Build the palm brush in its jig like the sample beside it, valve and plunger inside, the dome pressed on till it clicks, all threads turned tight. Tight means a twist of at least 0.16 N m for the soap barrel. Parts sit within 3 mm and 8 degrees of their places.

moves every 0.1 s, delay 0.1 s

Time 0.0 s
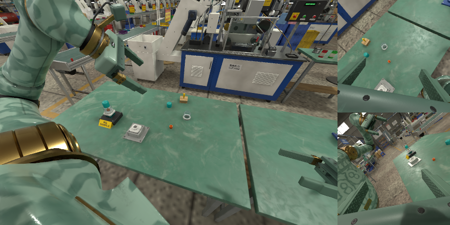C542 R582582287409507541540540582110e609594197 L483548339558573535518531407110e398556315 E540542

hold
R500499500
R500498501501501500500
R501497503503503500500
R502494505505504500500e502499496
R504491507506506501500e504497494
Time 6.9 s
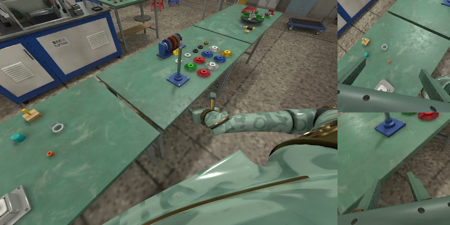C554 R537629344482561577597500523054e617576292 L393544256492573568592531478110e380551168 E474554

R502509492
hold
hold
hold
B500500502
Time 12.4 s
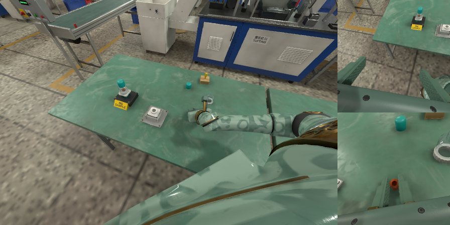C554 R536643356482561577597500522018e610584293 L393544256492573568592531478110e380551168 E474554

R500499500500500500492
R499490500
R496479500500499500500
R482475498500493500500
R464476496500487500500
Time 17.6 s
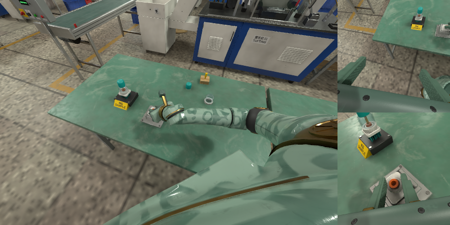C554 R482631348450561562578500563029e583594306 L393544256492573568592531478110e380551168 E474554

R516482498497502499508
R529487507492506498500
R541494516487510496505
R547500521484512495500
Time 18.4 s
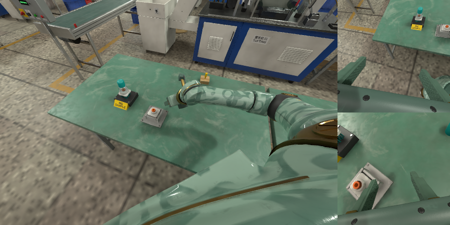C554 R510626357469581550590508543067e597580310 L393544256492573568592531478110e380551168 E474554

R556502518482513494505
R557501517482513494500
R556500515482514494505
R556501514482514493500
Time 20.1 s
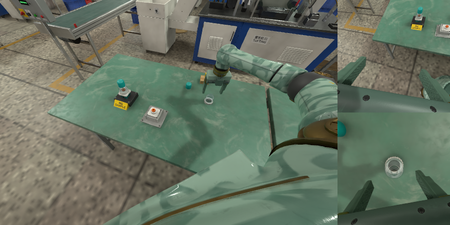C554 R564628373500600500600500496087e604564313 L393544256492573568592531478110e380551168 E474554

R502528503
R501528501501500500494
R501525500
R500521499
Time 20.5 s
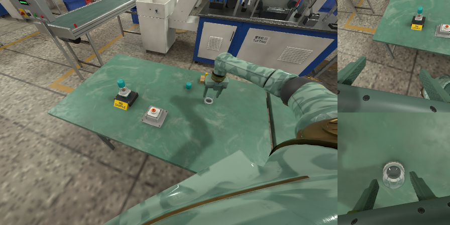C554 R564638374500600500600500496064e601569313 L393544256492573568592531478110e380551168 E474554

R500512500500500499500
hold
hold
hold
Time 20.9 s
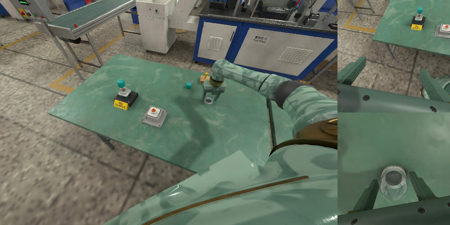C554 R564644374501600500600499496064e600572313 L393544256492573568592531478110e380551168 E474554

hold
hold
R500500499500500500480
hold
hold
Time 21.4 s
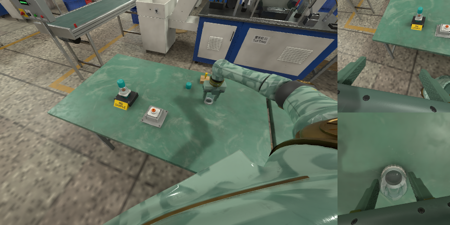C554 R564644374501600500600499496048e600571313 L393544256492573568592531478110e380551168 E474554

R501499500
R500493500
R499482500500500501495
R488476496500498501500
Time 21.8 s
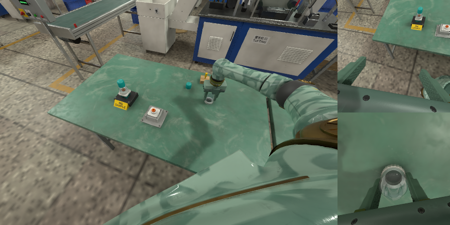C554 R564642374501600500600499496048e600571313 L393544256492573568592531478110e380551168 E474554

R471477489500492500500
R455482483500487500500
R446487480499485500500
R443489479499484500500
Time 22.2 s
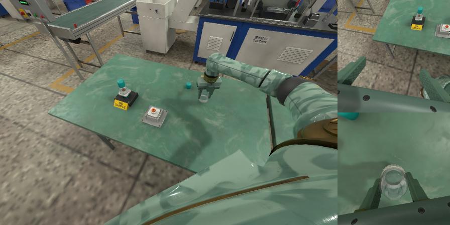C554 R551633369500600501600500509048e600569314 L393544256492573568592531478110e380551168 E474554

R442490479499483500500
R441490478500483500500
R442489478500483501500
R443489476500483501500
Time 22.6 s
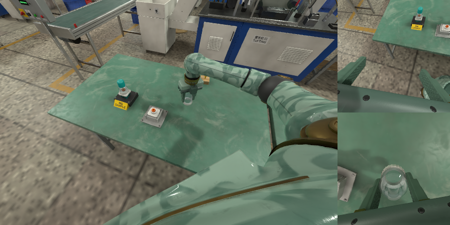C554 R526629360501600500594499533048e589572319 L393544256491573568592531478110e380551168 E474554

R444490475499484500500
R447490475499485500500
R452491476500486501500
R462493480500488501500
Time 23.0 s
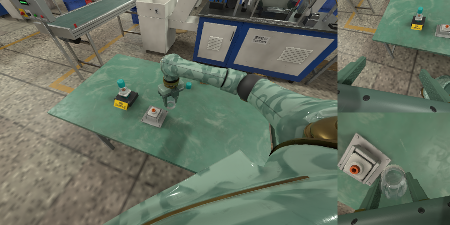C554 R503625350500600500584500554048e573573324 L393544256491573568592531478110e380551168 E474554

R473495486500491500500
R484496492500495500500
hold
hold
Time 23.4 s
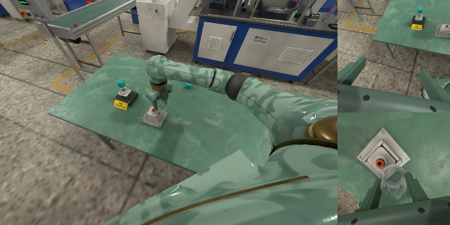C554 R493623345500600500578500563048e563573325 L393544256492573568592531478110e380551168 E474554

hold
hold
R492501502495500498500
R484502505491500496500
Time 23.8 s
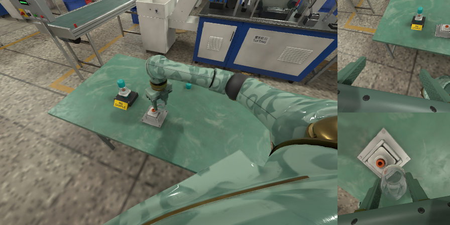C554 R493623345500600499578500563048e563573325 L393544256492573568592531478110e380551168 E474554

R481502506490500495500
R482501505490500495500
R486502504492500496500
R490504503494500498500
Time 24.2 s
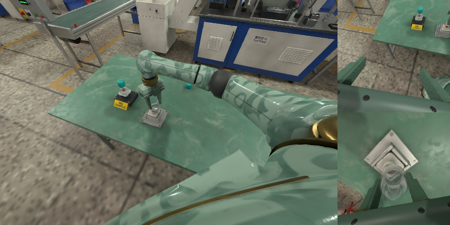C554 R485624347508598484578504562048e549571326 L393544256491573568592531478110e380551168 E474554

R494507502497500499500
R498508501
R500506500
hold
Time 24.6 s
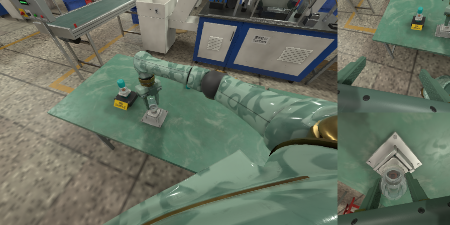C554 R483627348510597480578505562048e542571325 L393544256492573568592531478110e380551168 E474554

hold
hold
R500501499
R500503499
R500504498
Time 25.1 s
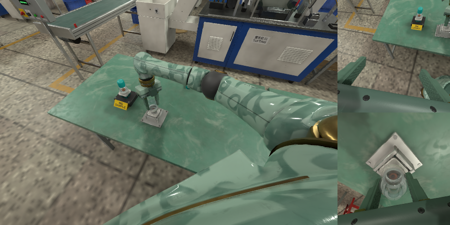C554 R483627348509598480578505562048e542571324 L393544256492573568592531478110e380551168 E474554

R500503498
R501503497
R502502497
R502503497503500501500
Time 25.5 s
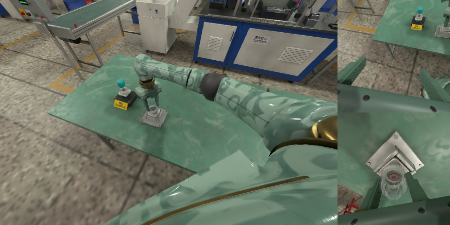C554 R483629347510598480578505562048e542572324 L393544256492573568592531478110e380551168 E474554

R501502497508500504500
R501501497511500506500
R501501497511500506500
R501501498509500505500
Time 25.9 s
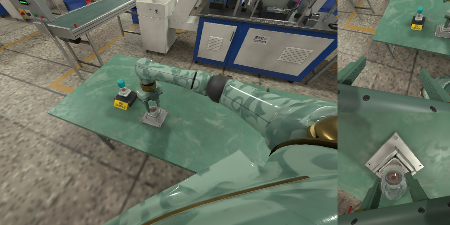C554 R483630347505599491578502563048e548575324 L393544256492573568592531478110e380551168 E474554

R500502499505500503500
R500504500
R499504499
R500505499
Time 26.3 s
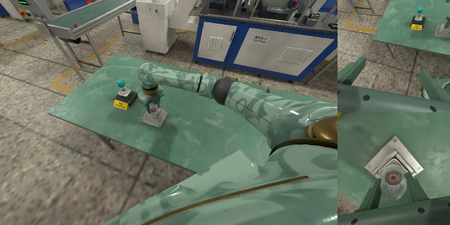C554 R484631346500600500578500563048e553577323 L393544256492573568592531478110e380551168 E474554

R500506499
R500500500500500500500
hold
hold
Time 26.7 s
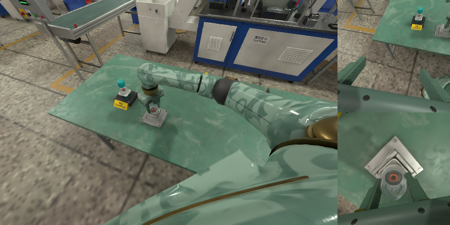C554 R484631346501600500578499563048e553576323 L393544256492573568592531478110e380551168 E474554

hold
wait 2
R500500500499502500500
R500500499499519500500
R500501499500539500500
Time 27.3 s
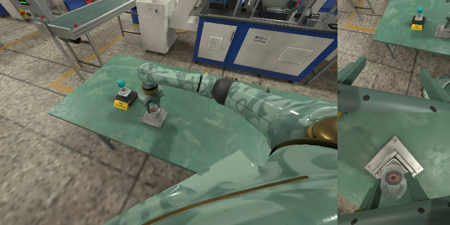C554 R484631346501600500580500560048e553576323 L393544256492573568592531478110e380551168 E474554

R500501499500550500500
R500501499500553500500
R500501499499553500500
R500501499499553500500
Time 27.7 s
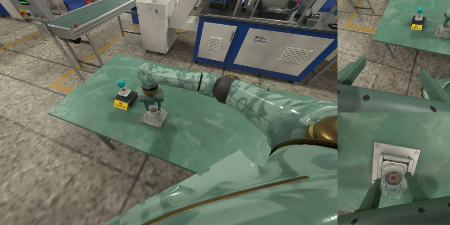C554 R484631346500600501600500492048e553575324 L393544256492573568592531478110e380551168 E474554

R500501499499553500500
R500501499499553499500
R501501499499553499500
R501501499499553500500
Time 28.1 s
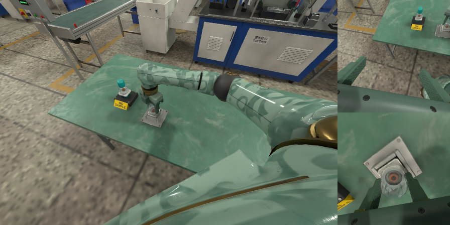C554 R483631346500600500566500425048e553574325 L393544256492573568592531478110e380551168 E474554

R501501499499553500500
R500501499499553499500
R500501499499553499500
R500501498499553500500
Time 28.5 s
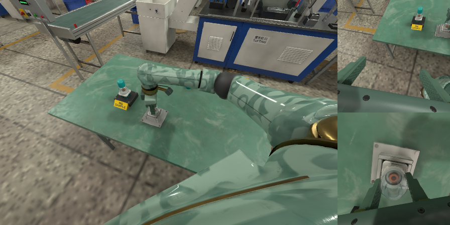C554 R483631347500600501495501400048e553572326 L393544256492573568592531478110e380551168 E474554

R500501498499553500500
R500501498499552500500
R500501498499553500500
R500502498498553500500
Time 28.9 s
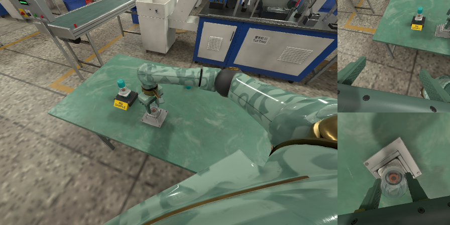C554 R483631347500600501427501432048e553570327 L393544256492573568592531478110e380551168 E474554

R500502498498553500500
R499502498499552500500
R499501498499553500500
R499502498499553501500
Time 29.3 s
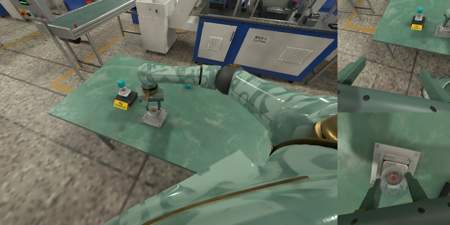C554 R484631347501600501401501512048e553567328 L393544256492573568592531478110e380551168 E474554

R499502498499553501500
R499501498499550500500
R499501498499534501500
R498501498499514501500
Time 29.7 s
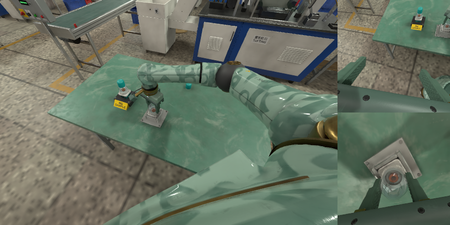C554 R484631347501600501430500571048e553566328 L393544256492573568592531478110e380551168 E474554

hold
hold
R499501498499499501511
hold
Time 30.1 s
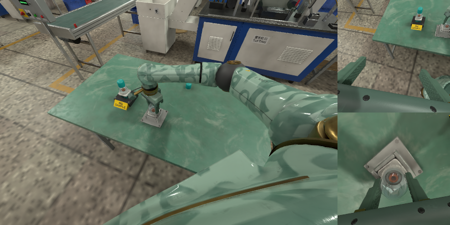C554 R484631347501600500432500573059e553566328 L393544256492573568592531478110e380551168 E474554

R499501499
hold
R500499500500497500500
R500499500500481500500
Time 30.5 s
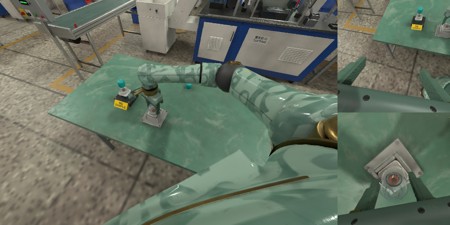C554 R483632346500600500431500572059e553566328 L393544256492573568592531478110e380551168 E474554

R500499499500461501500
R500500499500450501500
R501500500500448500500
R501499500500447500500
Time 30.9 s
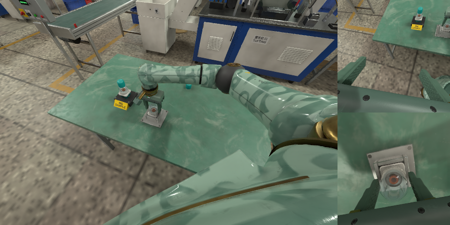C554 R483632346500600500403500524059e553567328 L393544256492573568592531478110e380551168 E474554

R500499500500447501500
R500500500501448501500
R500500500501448501500
R500499500500447500500
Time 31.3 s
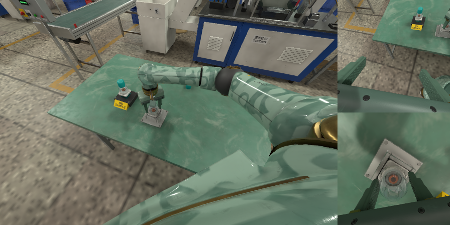C554 R483631346500600500413500450059e554569327 L393544256492573568592531478110e380551168 E474554

R500499500500447500500
R500499499500448500500
R501500499500448500500
R501499500500447501500
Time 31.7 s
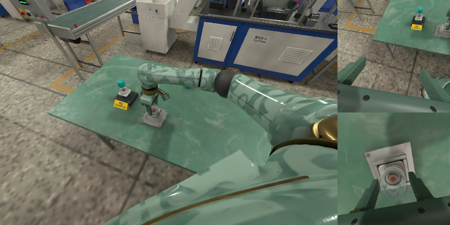C554 R483631346500600500472500404059e553571326 L393544256492573568592531478110e380551168 E474554

R500499500500448501500
R500499500501448501500
R500500500501448501500
R501500500501447500500
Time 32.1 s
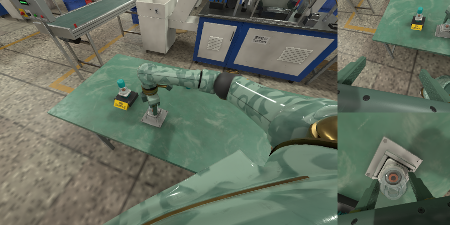C554 R483631346500600500547500412059e553572326 L393544256492573568592531478110e380551168 E474554

R501499500500448500500
R500499500500447501500
R500500499500447501500
R500500499500447501500
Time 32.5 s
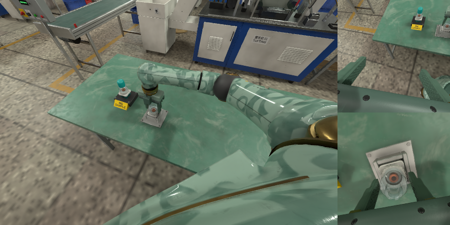C554 R483631346500600500595500469059e553574325 L393544256492573568592531478110e380551168 E474554

R500499500501450500485
R500499500501467500500
R500499499500487500500
R500500499
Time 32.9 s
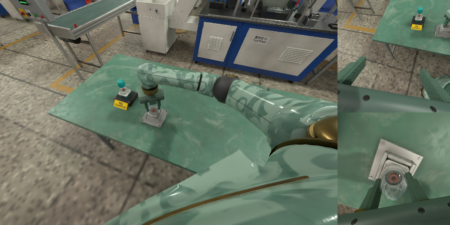C554 R483631346500600500596500526048e553575324 L393544256492573568592531478110e380551168 E474554

hold
R500501499500500500495
hold
R500502499
R500502499500503500500
R500501499500521500500
R500501499499542500500
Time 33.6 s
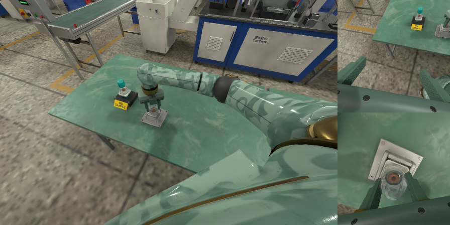C554 R483631347500600500597500522048e553575324 L393544256492573568592531478110e380551168 E474554

R500501499499554500500
R500501499500556499500
R500501499500544499500
R500501499499529500500
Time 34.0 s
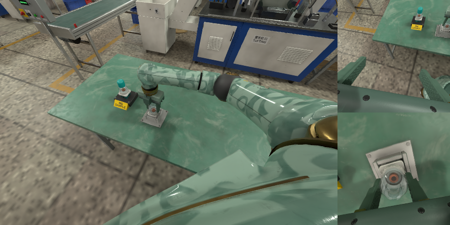C554 R483631346500600501587500451048e553574325 L393544256492573568592531478110e380551168 E474554

R500502499499521500500
R500501499499519500500
R500501499499519500500
R500501499499521500500
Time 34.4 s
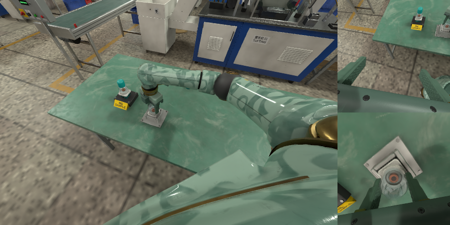C554 R483631347500600500567500426048e553573325 L393544256492573568592531478110e380551168 E474554

R500501499499533500500
R500501499499547499500
R500501499499555499500
R500502499499556500500
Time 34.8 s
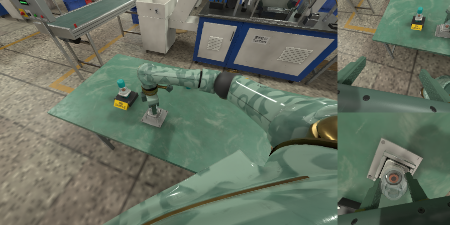C554 R483631347500600501519501402048e553572326 L393544256492573568592531478110e380551168 E474554

R500502498499557500500
R500501498499557500500
R500501498498557500500
R500501498498558500500
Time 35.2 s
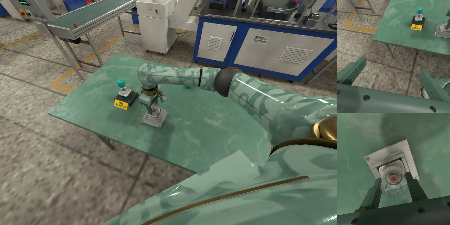C554 R483631347500600501441501419048e553570327 L393544256492573568592531478110e380551168 E474554

R500502498499557500500
R500502498499557500500
R500501498499557501500
R499501498499557501500
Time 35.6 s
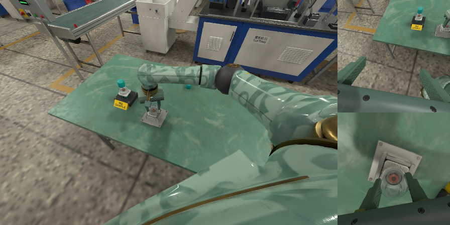C554 R484631347501600501400501500048e553567328 L393544256492573568592531478110e380551168 E474554

R499502498499557500500
R499502498499554500500
R499501498499537501500
hold
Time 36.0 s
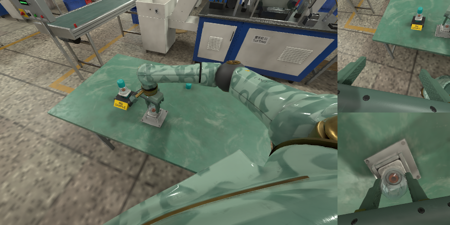C554 R484631347501600501422500563048e553565328 L393544256492573568592531478110e380551168 E474554

R499501498499503501500
hold
R499501498499500501511
hold
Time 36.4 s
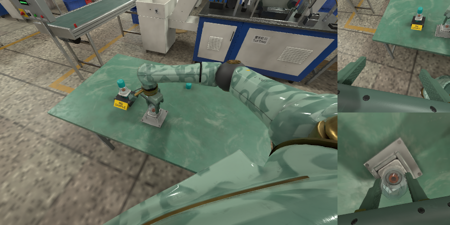C554 R484631347501600501426500568048e553565328 L393544256492573568592531478110e380551168 E474554

hold
hold
R501499501500497500500
R501500500500479500500
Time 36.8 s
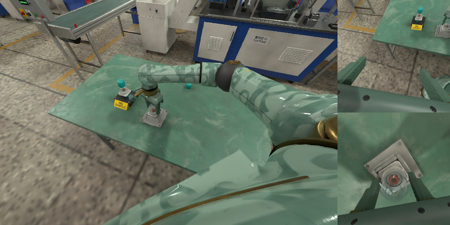C554 R483632346500600500425500566059e553565328 L393544256492573568592531478110e380551168 E474554

R500500500500458501500
R500499500500446501500
R500499500501443501500
R500500499501443500500
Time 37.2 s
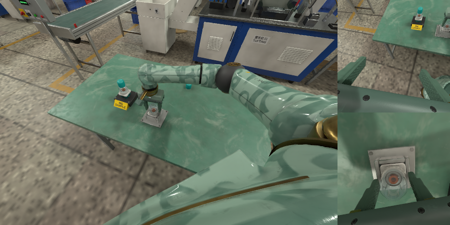C554 R483632347500600500401500513059e553567328 L393544256492573568592531478110e380551168 E474554

R500499500500444500500
R500499500500444500500
R501500500500443501500
R501500499500443501500
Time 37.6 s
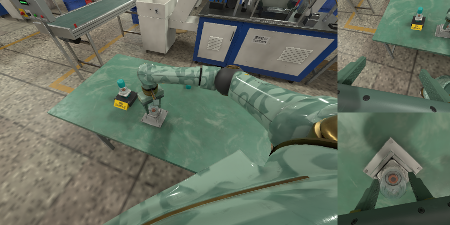C554 R483632346500600500431500428059e553569327 L393544256492573568592531478110e380551168 E474554

R501499500501444500500
R500499500501443500500
R500499499500443501500
R500500500500443501500
